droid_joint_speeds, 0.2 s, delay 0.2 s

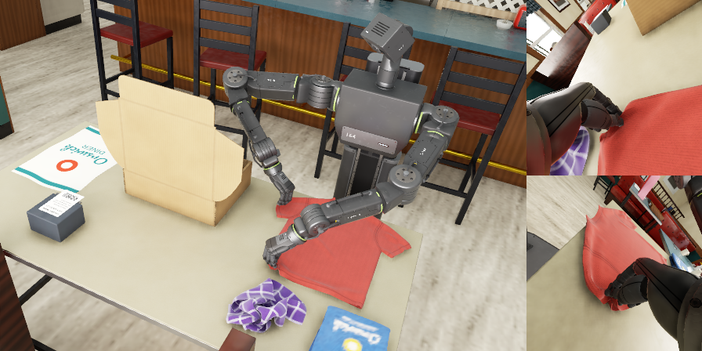R joints 91 79 -122 130 93 -36 -40, 331 -215 26, 0 -2 -100, 18 98 -2, 0, tips 12 43 102, 18 39 104, 3 43 106, -10 38 103, -24 40 92. L joints 74 -5 -92 43 90 -41 -16, 608 -136 18, 0 -2 -100, -50 87 -1, 0, tips 12 -34 106, 18 -46 107, 3 -45 106, -10 -38 102, -23 -40 92. Torso joints 686. Base. Camera 1571 153 1031, -77 -28 -58, -40 91 9

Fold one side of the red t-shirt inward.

[0.16, -0.37, 0.20, 0.28, -0.48, -0.33, 1.09, 1.00, 0.000, 0.000, 0.000, 0.000, 0.000, 0.000, 0.000, 0.000, 0.000, 0.000, 0.000, 0.000, 0.000, 0.000, 0.000, -0.08, 0.27, 0.23, 0.25, 0.19, 0.07, -0.24, 1.00, 0.000, 0.000, 0.000, 0.000, 0.000, 0.000, 0.000, 0.000, 0.000, 0.000, 0.000, 0.000, 0.000, 0.000, 0.000, 0.000, 0.000, 0.000, 0.00]
